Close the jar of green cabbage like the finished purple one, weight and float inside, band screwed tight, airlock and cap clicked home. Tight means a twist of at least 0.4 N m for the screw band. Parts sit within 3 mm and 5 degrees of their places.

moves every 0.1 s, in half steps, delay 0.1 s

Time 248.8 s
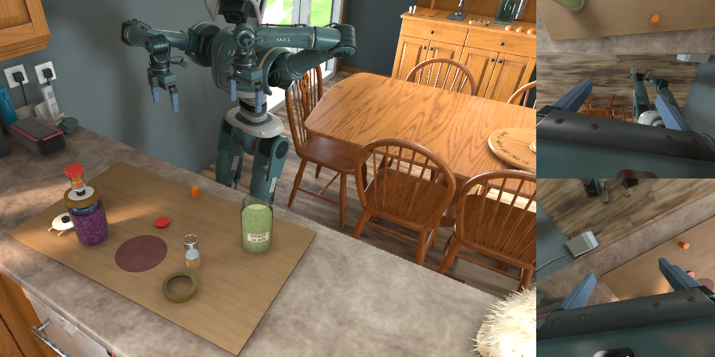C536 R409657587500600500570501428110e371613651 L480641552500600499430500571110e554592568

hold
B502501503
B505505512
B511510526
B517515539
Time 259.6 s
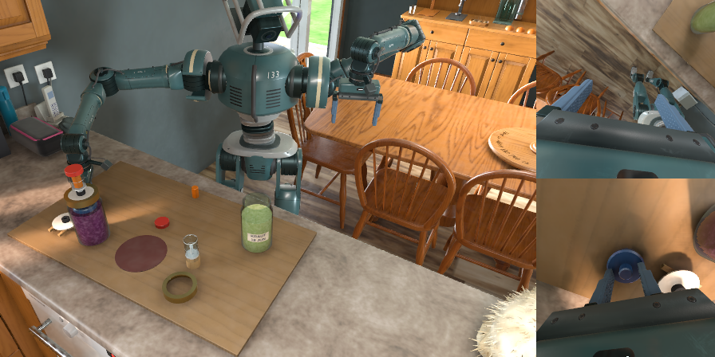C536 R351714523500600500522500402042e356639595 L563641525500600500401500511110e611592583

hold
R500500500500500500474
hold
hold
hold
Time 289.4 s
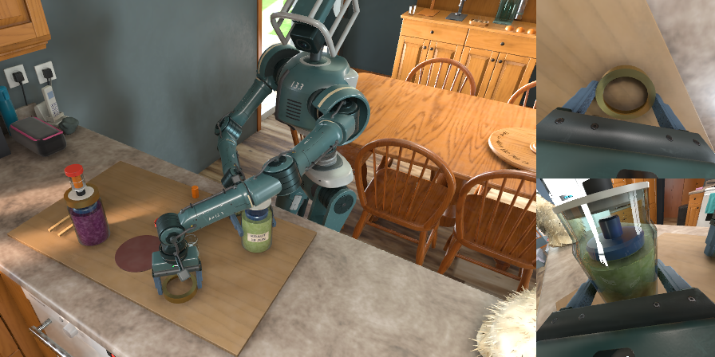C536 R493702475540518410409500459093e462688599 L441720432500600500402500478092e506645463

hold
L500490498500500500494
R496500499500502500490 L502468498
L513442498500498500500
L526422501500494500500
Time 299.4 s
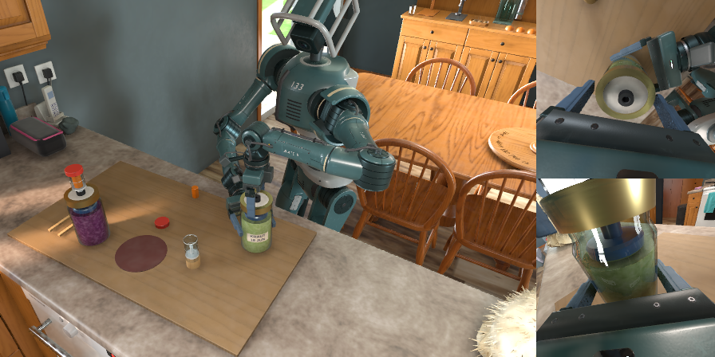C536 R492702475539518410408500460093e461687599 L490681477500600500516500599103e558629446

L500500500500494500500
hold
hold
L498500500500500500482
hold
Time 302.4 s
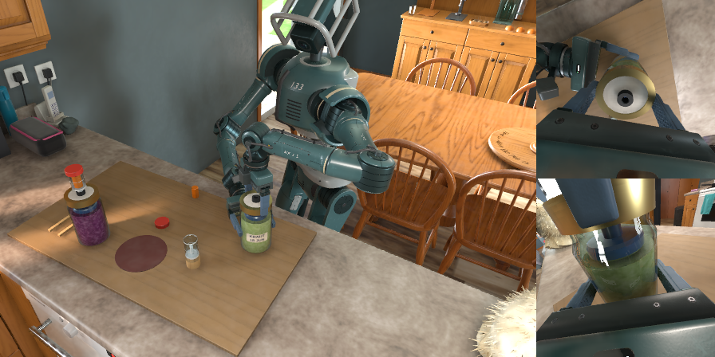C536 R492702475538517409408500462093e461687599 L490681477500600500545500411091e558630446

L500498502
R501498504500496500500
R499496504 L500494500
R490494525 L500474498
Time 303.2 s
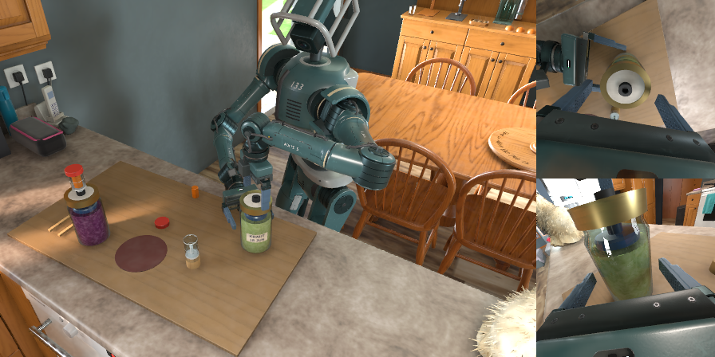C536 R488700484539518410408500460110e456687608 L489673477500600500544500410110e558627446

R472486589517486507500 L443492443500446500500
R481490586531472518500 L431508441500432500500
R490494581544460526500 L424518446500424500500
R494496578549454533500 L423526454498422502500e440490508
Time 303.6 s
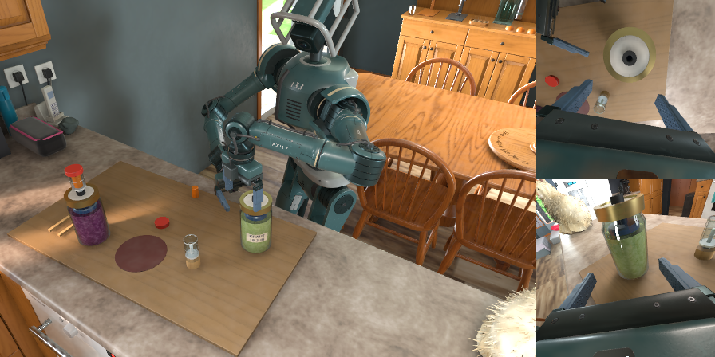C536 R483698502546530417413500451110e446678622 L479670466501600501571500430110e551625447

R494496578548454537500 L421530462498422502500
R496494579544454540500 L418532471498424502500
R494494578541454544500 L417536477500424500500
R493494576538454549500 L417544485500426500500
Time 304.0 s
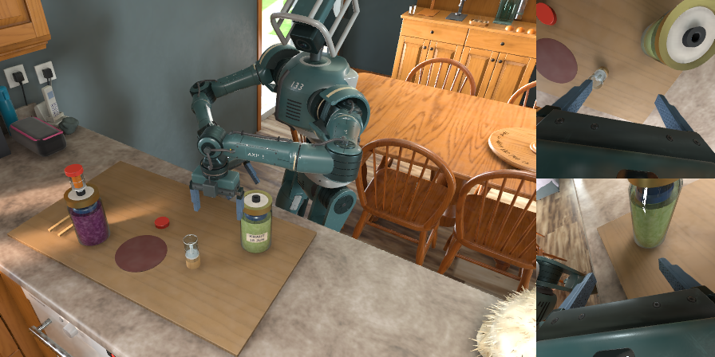C536 R481697518555566449432499426110e437658620 L463676458500600500598500478110e537624448

R489492575533454553500 L420550492500432502500e424506525
R486490577529454554500 L438550497498454502500e441510522
R484488576525454555500 L459544501498476502500
R484486576520456556500 L481528503
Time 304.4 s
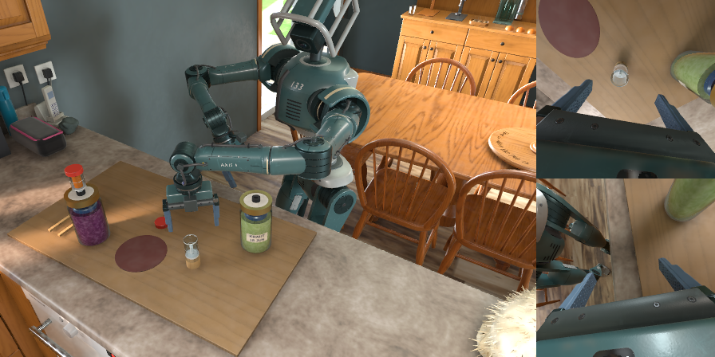C536 R478695536532594486463499407110e434637614 L447686455501600500597499524110e521627454

R482484576517458554500e505422493 L494512501500498502500
R484484568509472538500
R488486555504484521500 L500500500
R494494532 L498498500500500500500
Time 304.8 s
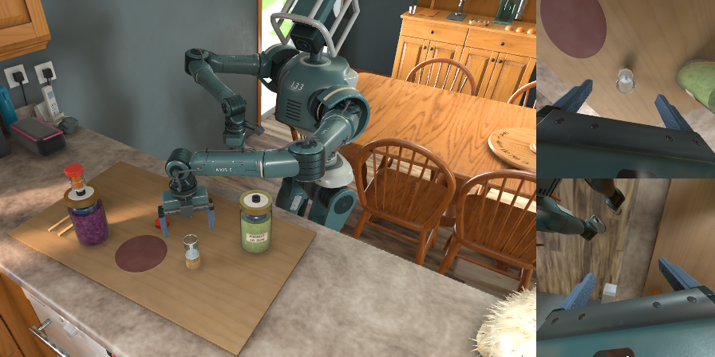C536 R475692549503600499486499401110e435626614 L446689455500600500596500527110e520628454

R498498510
hold
hold
hold
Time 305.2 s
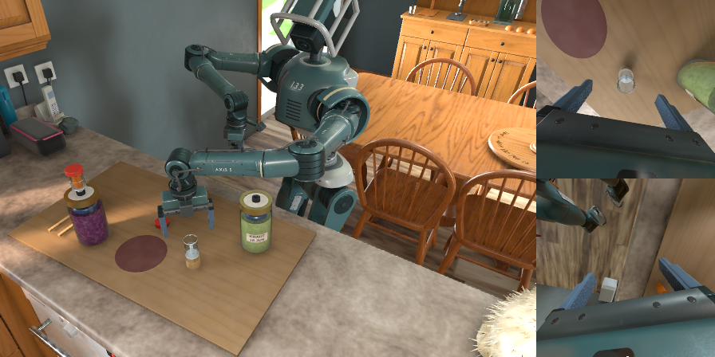C536 R474691553500600500489500401110e435624617 L445689455500600500596500527110e520628454

hold
L502522498500500500460
L502544498500500500460
L502558498500500500460
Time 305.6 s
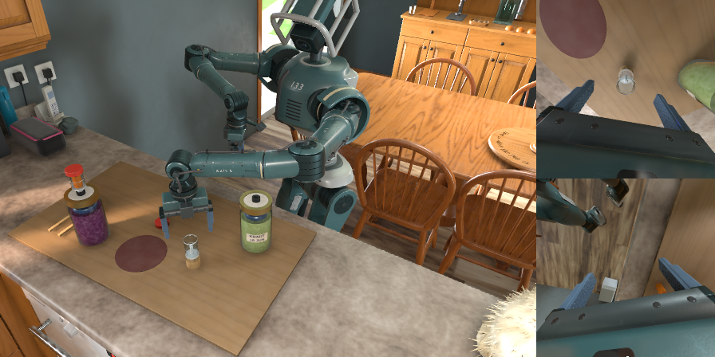C536 R474691554500600500489500401110e435624617 L446692455500600500596500527100e520628454

L500556500500500500462
L500544500
L500532500
L500524500
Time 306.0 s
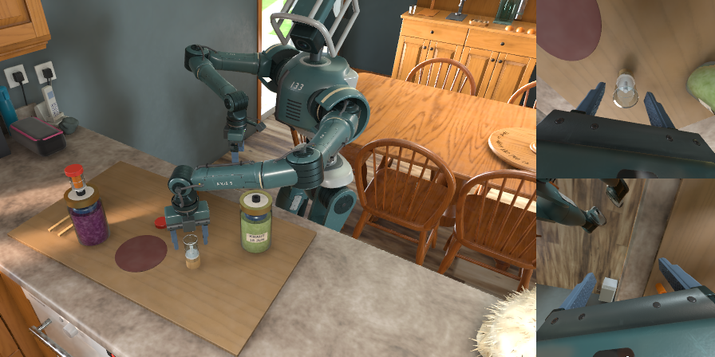C536 R474691553500600500489500401110e435624617 L446702455500600499596500527064e520633454

L500520500e498502502
L500512500
hold
hold
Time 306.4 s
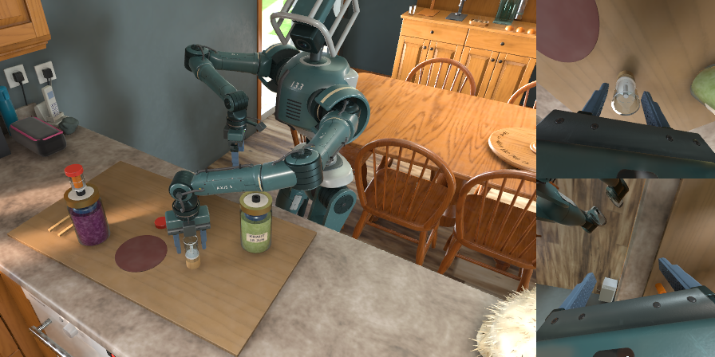C536 R474691553500600500489500401110e435624617 L446705455500600499596500526058e519634454

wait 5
L502500498500500500470
hold
L500500500
hold
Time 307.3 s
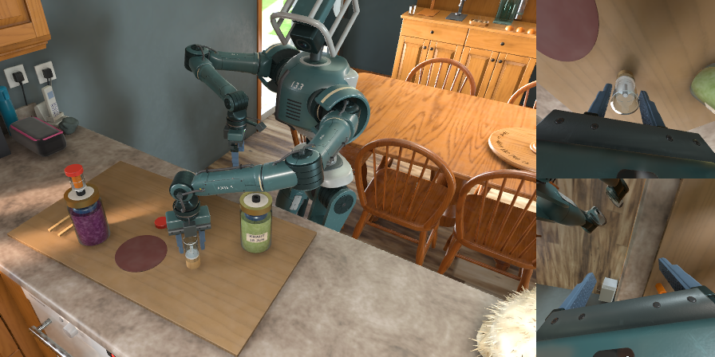C536 R474691553500600500489500401110e435624617 L446705455500600499596500527038e519634454

hold
hold
L500490500
L500474500
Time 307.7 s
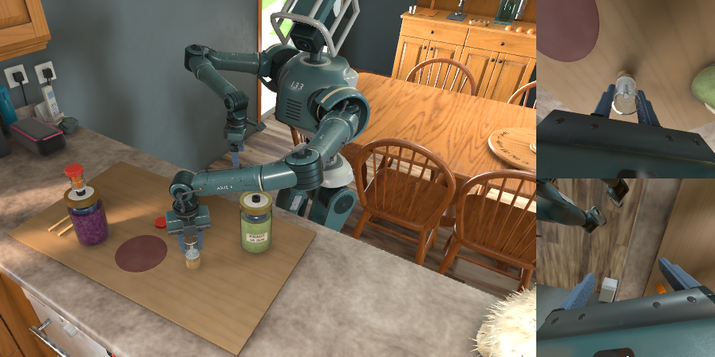C536 R474691553500600500489500401110e435624617 L446705455500600499596500526036e519634454

L500458500
L502452500
L512444500
L531430497
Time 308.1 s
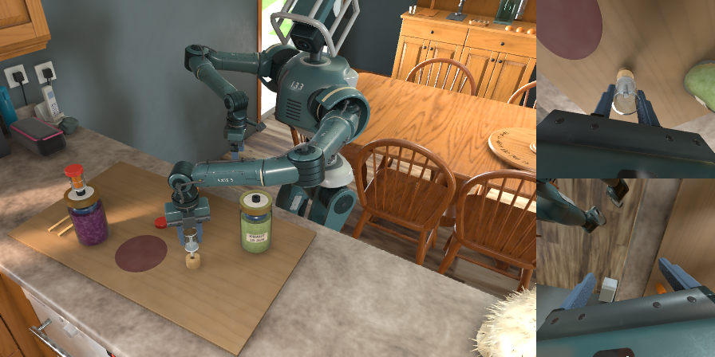C536 R474691553500600500489500401110e435624617 L447695455500600499596500526036e521631453

L551420499e550464482
L564418503
L571422511
L574426517
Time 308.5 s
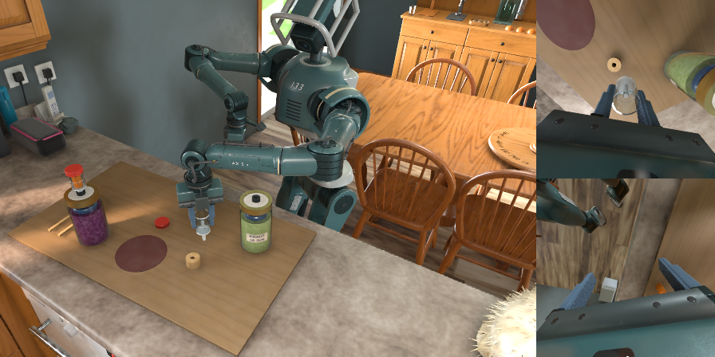C536 R474691553500600500489500401110e435625617 L457680456499600499596501527036e530625450

L577430524
L578432530
L577434536
L574436543e549484499
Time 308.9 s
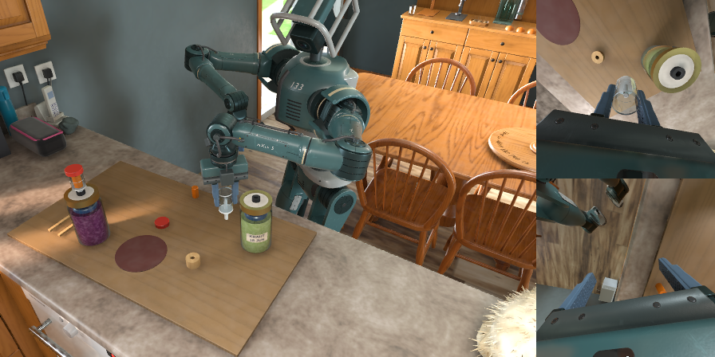C536 R474691553500600500489500401110e435625617 L473666461499600500596501527036e544623448

L568440551500500498500
L565444558
L555458554
L541478544
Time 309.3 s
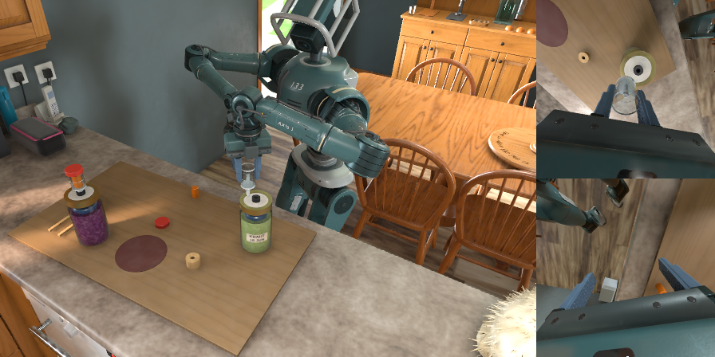C536 R474691553500600500489500401110e435625617 L486653472499600500596501527036e553620447

L523494530
hold
hold
hold
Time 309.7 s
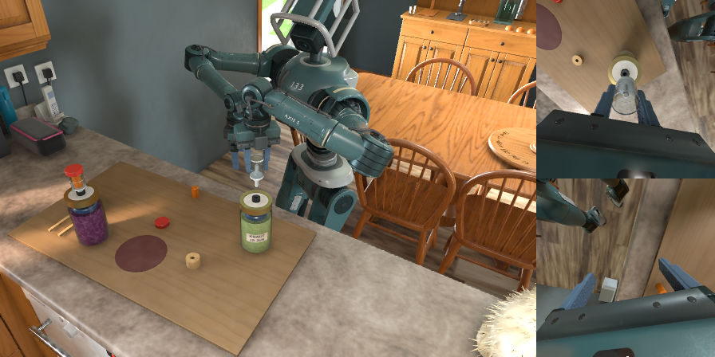C536 R474691553500600500489500401110e435625617 L490652477500600500596500527036e555620447

hold
L498522498
L496542497
L496546497
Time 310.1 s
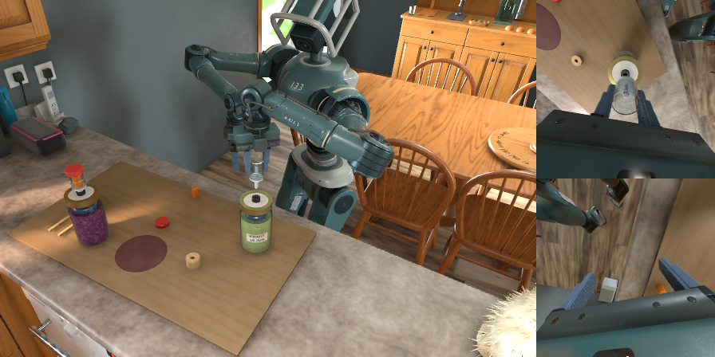C536 R474691553500600500489500401110e435625617 L490656477500600500596500527036e556621447

L498536498
L500526500
L500522500
L500522500
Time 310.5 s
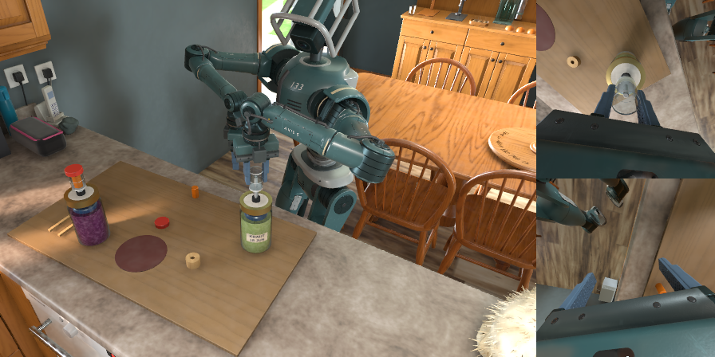C536 R474691553500600500489500401110e435624617 L490662477500600500596500527036e556623447

L500522500
L500520500
L500516500
L500510500
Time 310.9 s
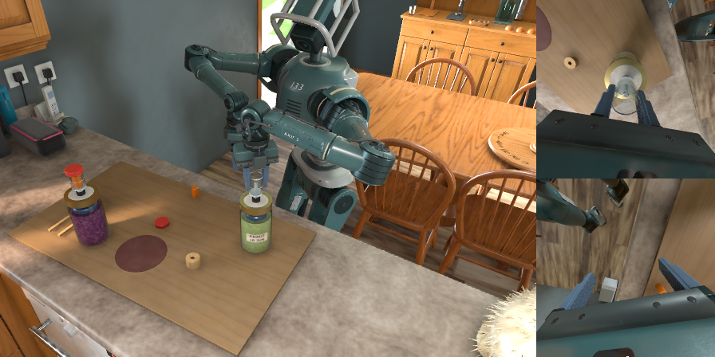C536 R474691553500600500489500401110e435624617 L490666477500600500596500527036e557625447

hold
hold
L500512500
L500518500
L498524500
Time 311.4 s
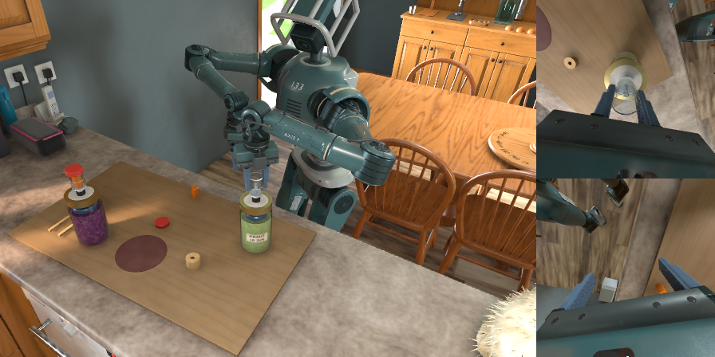C536 R474691554500600500489500401110e435625617 L490666477500600500596500527036e557625447

L498530500
L498536500e502502500
L498540500
L498542500
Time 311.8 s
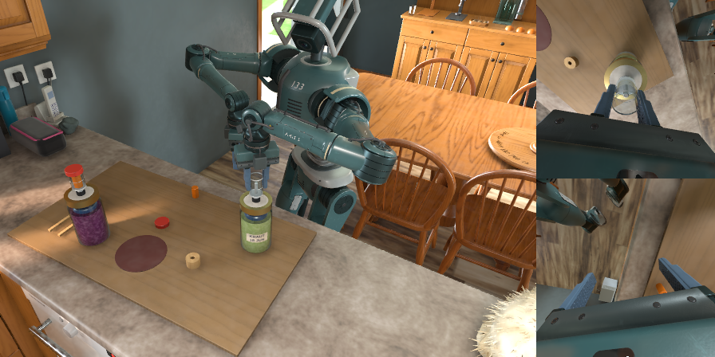C536 R475691554500600499489499401110e435624616 L490666477499600500596501527036e558624447

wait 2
L498530500
R496500497 L498520500
L498510500
L498502500
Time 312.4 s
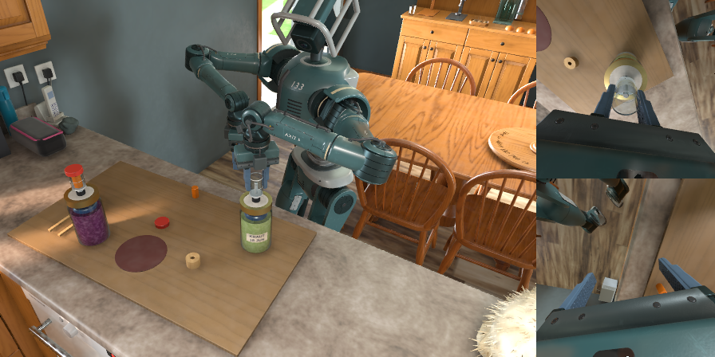C536 R474691554500600500489500401110e435625617 L490667477499600500596501527036e558624447

L498498500
L498494500
hold
L500494500
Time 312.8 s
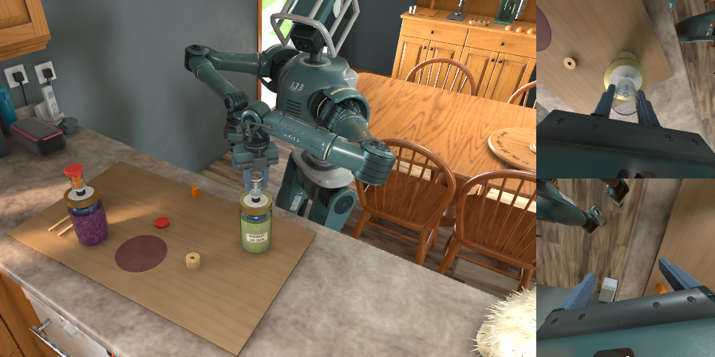C536 R474691554500600500489500401110e435625617 L490667477500600500596500527036e557624447

hold
hold
L500496500498500500540
L500500500498500500540
L500502500500500498540
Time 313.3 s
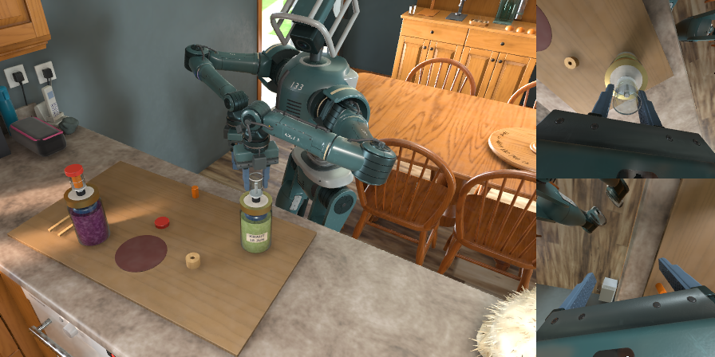C536 R474691554500600500489500401110e435624617 L490666477499600500596501527045e557624447

L500500500500500498540
L502480500500500500540
L502458500500500500540
L500442500500500500534
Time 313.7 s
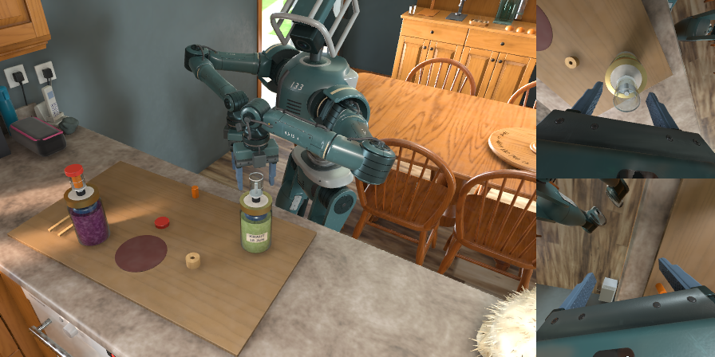C536 R474691554500600500489500401110e435624617 L490664477500600500596500527081e557624447

L500436500
L500426500
L502420500e484462509
L500430500e486466508
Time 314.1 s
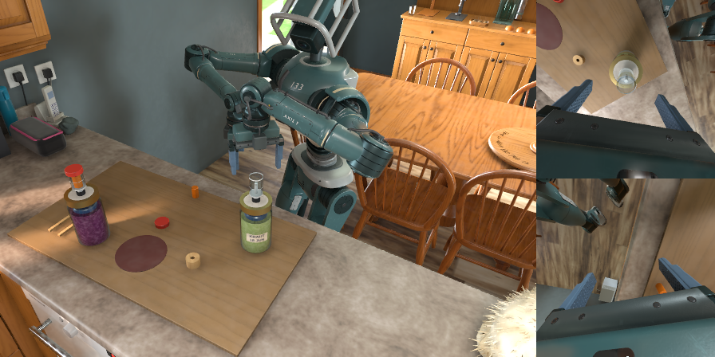C536 R474691554500600500489500401110e435624617 L490649477500600500596500527110e555620447

L500448500
L500472500
hold
hold
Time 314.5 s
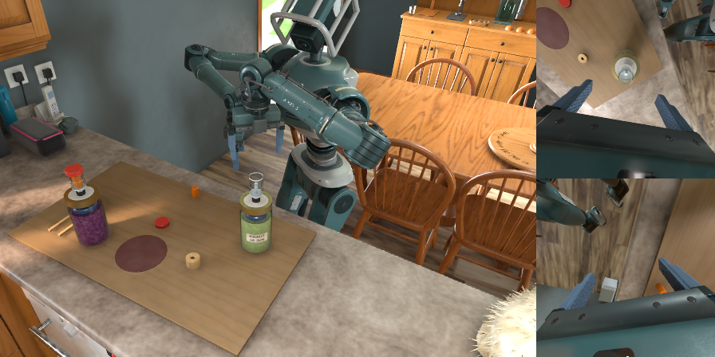C536 R474691554500600500489500401110e435624617 L490640477500600500596500527110e553615449

hold
hold
hold
L500502500
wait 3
B500500504
B500502514
